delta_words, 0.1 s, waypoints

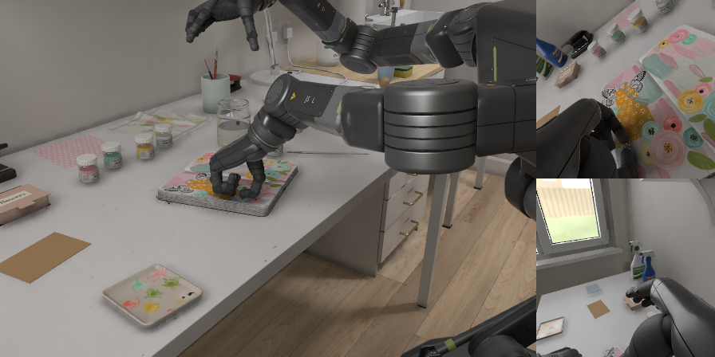R -81 171 1023, -6 67 -74, -95 -27 -16, 96, tips 15 -12 123, 21 106 124, 4 106 125, -13 107 122, -28 104 102. L -54 430 863, 0 100 0, 95 0 -31, 1, tips 18 -34 106, 19 -57 108, 6 -43 71, -10 -40 64, -21 -39 57. Camera 1193, 0 41 91, 100 -1 0

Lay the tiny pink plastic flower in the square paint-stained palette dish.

R right 0 tipaway 0 L up 8 tipaway 0 open 1t500498500i500503500m500500497r500500498l500499498
